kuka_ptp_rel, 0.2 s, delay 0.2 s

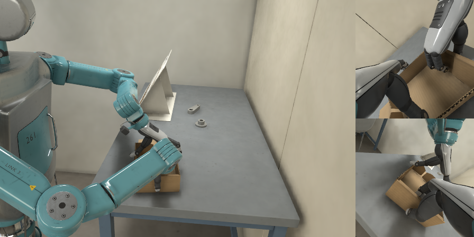R joints 67 20 -59 78 88 -72 -50, 515 -17 24, 0 8 -100, -8 99 8, 19, tips 16 30 124, 21 64 125, 4 65 124. L joints 81 31 -84 115 40 -91 86, 501 93 50, -3 -1 -100, -100 -9 4, 96, tips 15 37 106, 21 -128 108, 4 -128 109. Torso joints 270. Base. Camera 550 -788 618, 2 91 -42, 100 0 5

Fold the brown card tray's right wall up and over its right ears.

R: PTP_REL {A1 -3.32, A2 2.42, A3 3.60, A4 1.36, A5 3.76, A6 2.08, A7 -3.68}
R: GRIP(2.9)
R: SET_thumb({thumb_x 0.0, thumb_y 2.1, thumb_z -1.0})
R: SET_index({index_x 0.5, index_y -1.1, index_z -0.2})
L: PTP_REL {A1 -0.07, A2 -0.07, A3 -0.14, A4 0.12, A5 -0.45, A6 -0.01, A7 0.14}
L: SET_thumb({thumb_x 0.0, thumb_y 7.3, thumb_z -4.3})
L: SET_index({index_x 0.0, index_y -5.6, index_z -3.4})
L: SET_middle({middle_x -0.2, middle_y -3.6, middle_z -2.0})
